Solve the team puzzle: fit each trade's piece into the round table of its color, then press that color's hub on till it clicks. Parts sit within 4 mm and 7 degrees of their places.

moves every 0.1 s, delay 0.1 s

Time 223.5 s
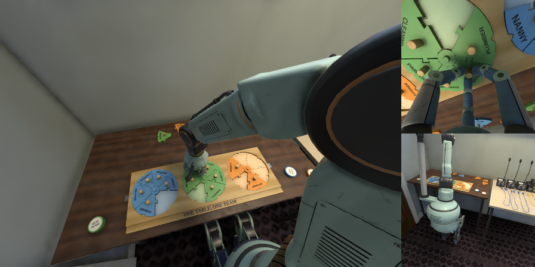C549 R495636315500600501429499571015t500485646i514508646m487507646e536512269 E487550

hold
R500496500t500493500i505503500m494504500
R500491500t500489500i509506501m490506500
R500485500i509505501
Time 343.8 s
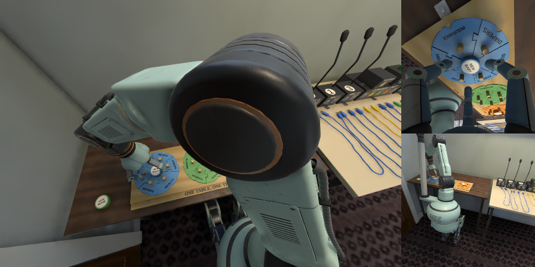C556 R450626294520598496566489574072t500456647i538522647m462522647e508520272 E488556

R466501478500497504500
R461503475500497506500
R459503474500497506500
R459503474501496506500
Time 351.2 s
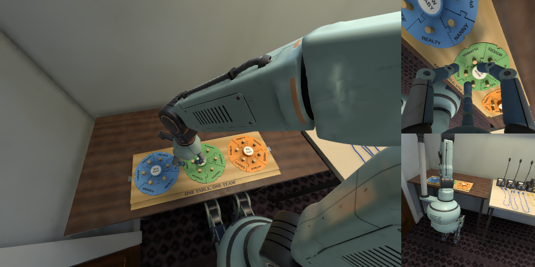C556 R484616299501600500578499563041t500472646i525514646m475514646e544505259 E488556

R457488482
R457487482
R457488482
R461489484
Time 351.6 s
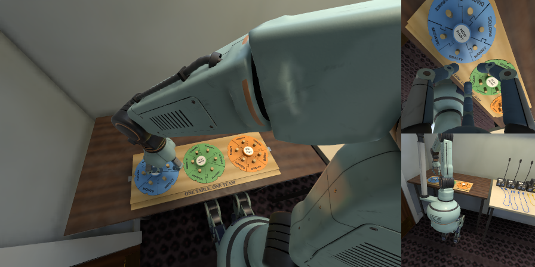C556 R465610291501600500578499563041t500472647i525514646m475514646e535507262 E488556

R468491487
R479494491
R488496495
R495498498
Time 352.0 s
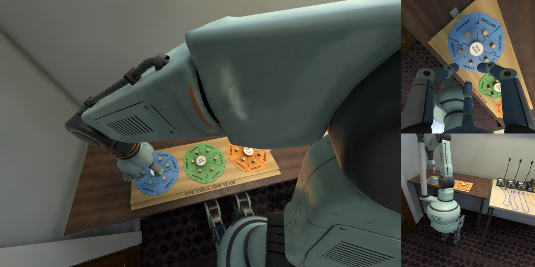C556 R455607287501600500578499563041t500472647i525514646m475514646e530508263 E488556

R499500499
hold
R500500500
R501500501t500494500i505503500m494503500
R505502502t500491500i508504500m492504500
R511504505500501499500i507504500
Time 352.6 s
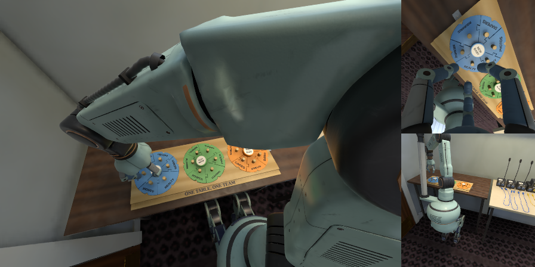C556 R455607287501600500578500563043t500470647i526515646m474515646e529508263 E488556

R521506509501501498500
R530509513502502496500
R536511515502502495500
R539512516502502495500
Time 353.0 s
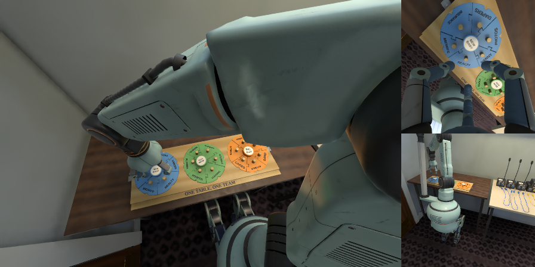C556 R465611291505600502579495561058t500463647i532518647m468518646e534507262 E488556

R539512516502502495500
R539513516502502495500
R539513517503502495500
R538512516503501495500
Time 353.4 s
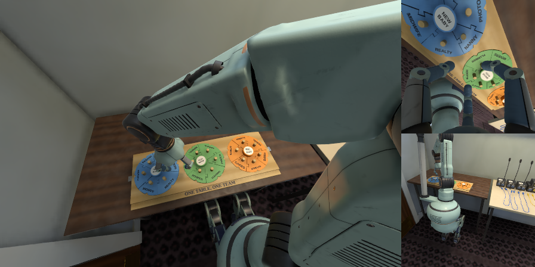C556 R480615297510599504580490559059t500463647i533518647m467518646e539506261 E488556

R534512514502501496500
R529513512502501496500
R519513508502501497500
R511512505501501498500
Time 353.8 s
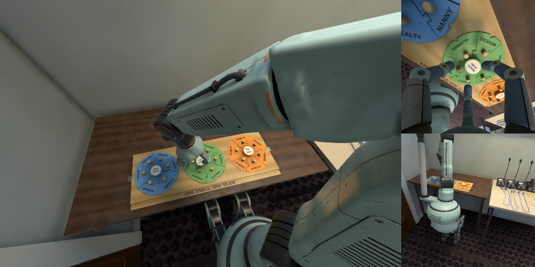C556 R496621304517598507580482557059t500463647i533518647m467518646e541506261 E488556

R505509502
R502505501
hold
R500501500
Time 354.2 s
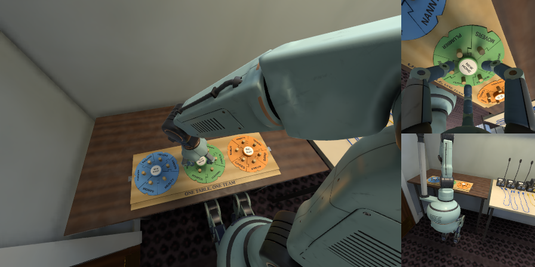C556 R499625305518598507580481556059t500463647i533518647m467518646e540506262 E488556

hold
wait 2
R500501500
R500503500500500499500
R500505500
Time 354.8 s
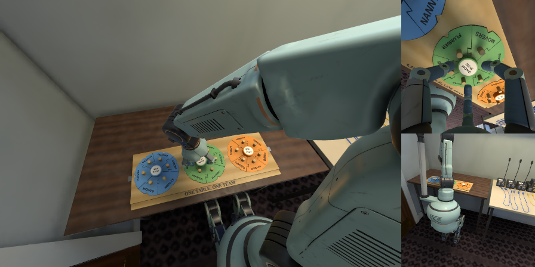C556 R499626305519598507580481556059t500463647i533518647m467518646e540507263 E488556

R501506501
R501506501500500499500
R501506500
R501505500
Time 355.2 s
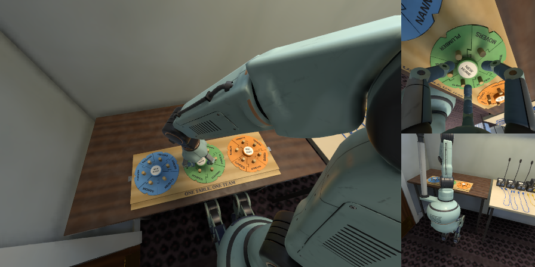C556 R499628305520598507580480556059t500463647i533518647m467518646e538507264 E488556

R502505500
R501506500
R501506500
R501506501
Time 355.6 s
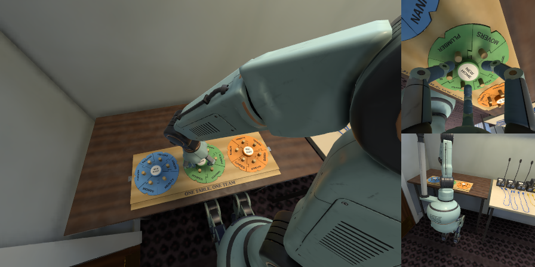C556 R499630305520598507580480556059t500463647i533518647m467518646e537508265 E488556

R501505501
hold
R500502500
hold
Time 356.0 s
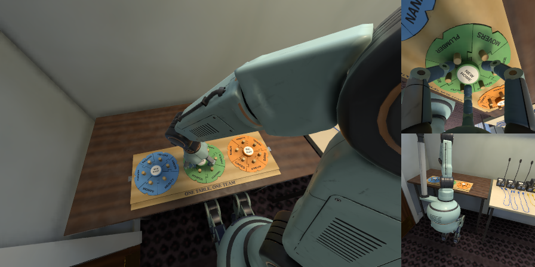C556 R500632305520598507580480556059t500463647i533518647m467518646e536508266 E488556

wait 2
Rt500505500i496498500m504498500
hold
Rt500505500i496498500
Rt500505500i496498500m504498500
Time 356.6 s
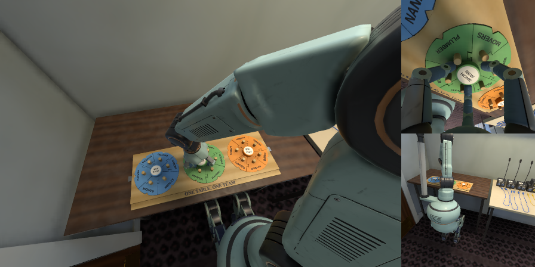C556 R500632305520598507580480556053t500466647i530517647m470517646e536508266 E488556

Rt500505500i496498500m504498500
Rt500505500i496498500
Rt500502499i498499499
Rt500506498i492495497m508495498
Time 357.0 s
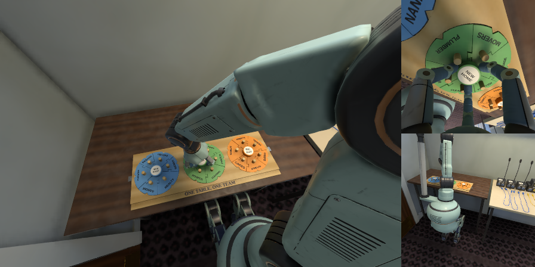C556 R500632305520598507580480556046t500470647i527516647m473516647e536508266 E488556

Rt500511496i486491494m514492494
Rt500513495i483490493m517490493
Rm516491493
hold
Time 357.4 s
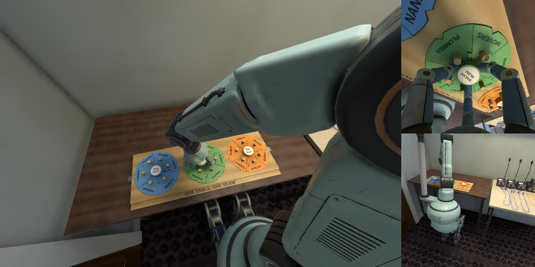C556 R500632305520598507580480556043t500472646i526515646m474515646e536508266 E488556

hold
R500498500t500515494i480489491m519489491
R500497500t500524489i470483483m530483483
R501497500500501502500t500528486i466481478m534480478
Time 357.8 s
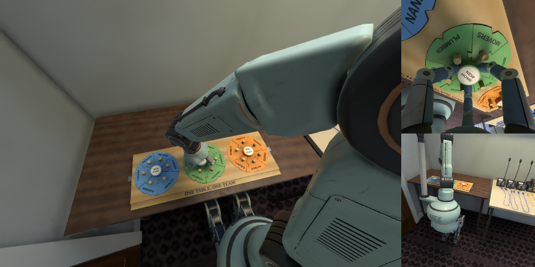C556 R500632305520598507580480556042t500472646i526515646m474515646e536508266 E488556

R502497501499501504500i466481478
R504497502498502507500
R506498502497503510500i466481479m535480478
R506498502497503511500
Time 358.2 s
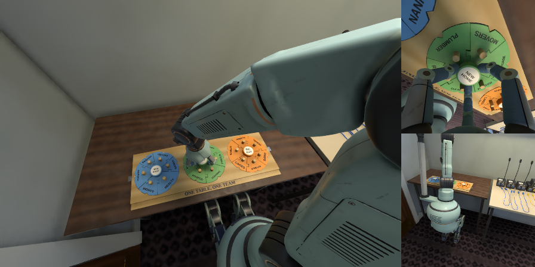C556 R501631306512599505583488555041t500473646i525514645m474515646e539507264 E488556

R506499502497503511500
R505500502497502509500
R504500502498501506500
R502500501499501504500
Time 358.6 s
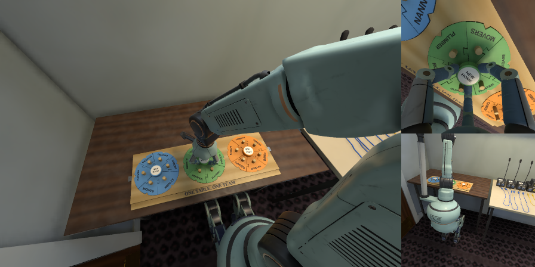C556 R503631306497600500585502552041t500473646i525515645m474515646e544506261 E488556

hold
hold
hold
hold
R500501499499500500500
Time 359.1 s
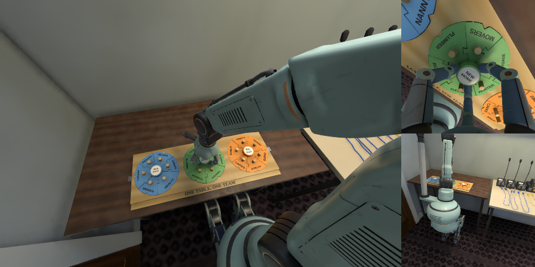C556 R503631307495600499586505551041t500473646i525515645m474515646e544505260 E488556

R500503499498500499500
R500504500
R500504500
R500505500
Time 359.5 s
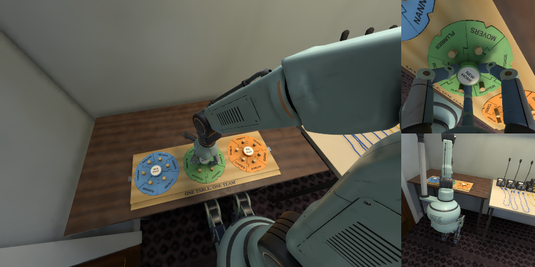C556 R503632306496600498586505551041t500473646i525515645m474515646e543506262 E488556

R500505500
R500505500
R500506500
R500506500
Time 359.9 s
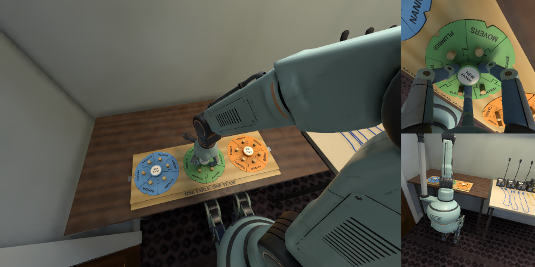C556 R503634306496600498586505551041t500473645i525515645m474515646e542506263 E488556

R500507500
R500509500
R501510500
R501512500
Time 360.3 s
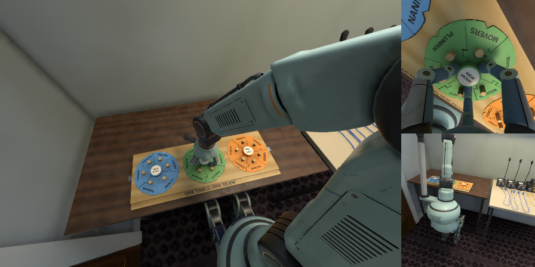C556 R503635307495600498586505551041t500473645i525515645m474515645e542507264 E488556

R500513500m534481480
R500513499
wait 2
R500508499
R500502499
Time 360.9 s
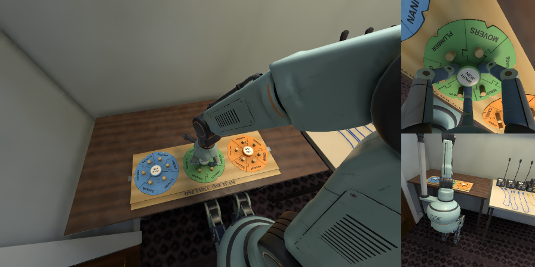C556 R503635307496600498586505551041t500473645i525514645m474514645e541507264 E488556

R501499499
R501498499
R500498500
hold
hold
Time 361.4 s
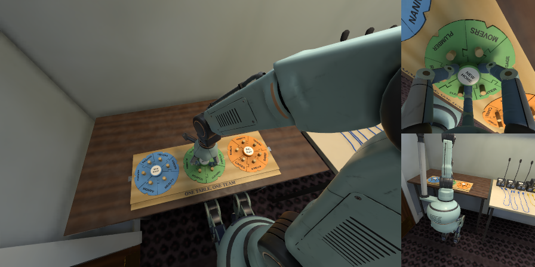C556 R503634306496600498586505551041t500473645i525515645m474515646e542506263 E488556

Rt500514495i482489492m519489492
Rt500499500i499500500m501500500
Rt500498500i502501500m498501500
Rt500498500i502501500m498501500
R500499500
hold
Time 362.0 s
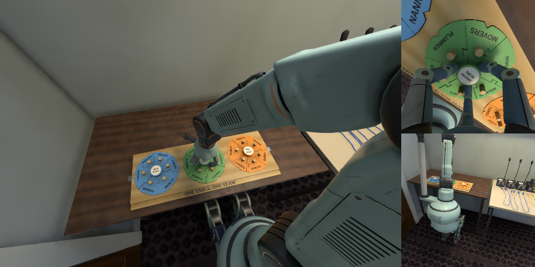C556 R503634306496600498586505551047t500470646i527516646m471516646e542506263 E488556

hold
hold
R500496500t500488500i510506500m490506500
R500491499t500475501i521512501m479512501
R501481496t500475501i521512501
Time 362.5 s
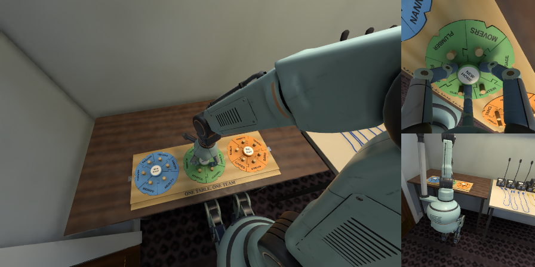C556 R503633306496600498586505551052t500467646i529517646m470517646e543506263 E488556

R502471492500500499500i514508500m487508500
R503462484501500498500
R504458477501500498500
R505460474501500498500
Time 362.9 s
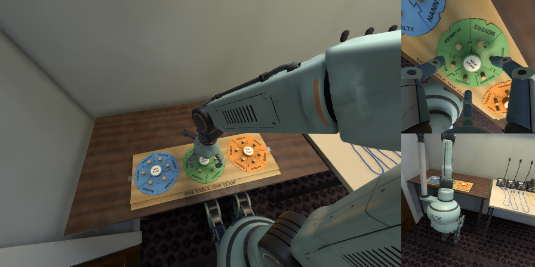C556 R504621303497600499586503551098t500443647i549529647m451529647e550504253 E488556

R505466476500500498500i501500500
R504475482
R502485489499500499500
R501493495
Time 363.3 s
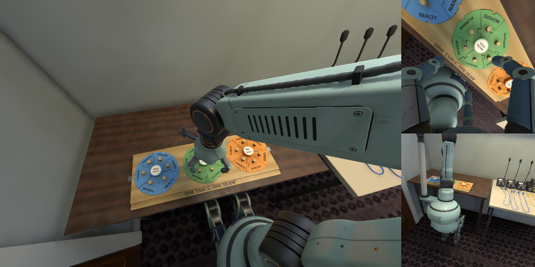C556 R506606293499600500586501551099t500443647i550529647m450529647e562503241 E488556

hold
hold
hold
hold
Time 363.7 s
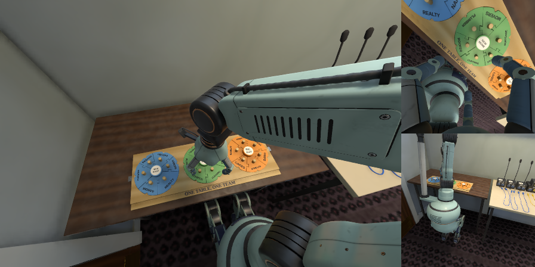C556 R506605292500600500586500551099t500443647i550529647m450529647e564503240 E488556

hold
hold
hold
hold
